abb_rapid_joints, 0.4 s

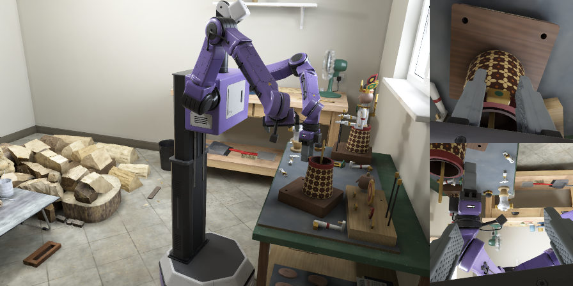R joints 162 6 -20 113 -164 100 0, 415 -217 380, -9 80 -60, -96 -22 -14, 94. L joints 115 7 56 90 -42 -73 75, 479 -16 205, 2 -1 -100, 24 97 -1, 36. Torso joints 770. Base. Camera 740 -1403 750, -42 84 -34, 89 46 3
T_ROB_R: MoveAbsJ [161.6,5.8,-19.9,113.4,-164.0,99.8,-0.3], vmax, fine, tool0;
T_ROB_R: g_MoveTo 94.0;
T_ROB_L: MoveAbsJ [115.2,7.5,56.4,90.4,-42.3,-72.8,75.0], vmax, fine, tool0;
T_ROB_L: g_MoveTo 35.8;
Set_torso [770.1];
Set_base [0.0,0.0,0.0];

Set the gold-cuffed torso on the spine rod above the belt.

T_ROB_R: MoveAbsJ [161.7,5.8,-20.0,113.5,-163.9,99.7,-0.3], vmax, fine, tool0;
T_ROB_L: MoveAbsJ [118.7,8.8,57.7,91.6,-38.7,-75.8,74.8], vmax, fine, tool0;
